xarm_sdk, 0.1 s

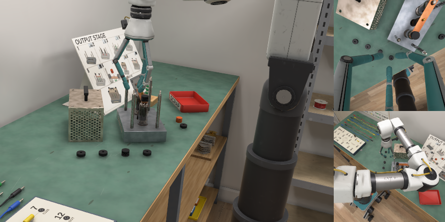R 424 -136 201, 0 0 -100, -89 -45 0, 33, tips 0 -23 200, 20 11 200, -20 11 199. Base. Camera 8 906 560, 27 -89 -36, -94 -32 9
arm.set_servo_cartesian([423.6, -135.6, 200.9, -179.9, 0.0, -63.1])
arm.set_gripper_position(161)
arm.move_thumb(0.0, -23.2, 199.6)
arm.move_index(19.8, 11.1, 199.8)
arm.move_middle(-20.1, 11.2, 199.3)
base.move(0.0, 0.0, 0.0)

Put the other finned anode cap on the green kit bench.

arm.set_servo_cartesian([427.5, -198.0, 202.7, -179.9, 0.1, -80.1])
arm.set_gripper_position(162)
arm.move_thumb(0.0, -23.1, 199.6)
arm.move_index(19.8, 11.0, 199.9)
arm.move_middle(-20.0, 11.1, 199.3)
base.move(-0.1, -0.1, 0.0)
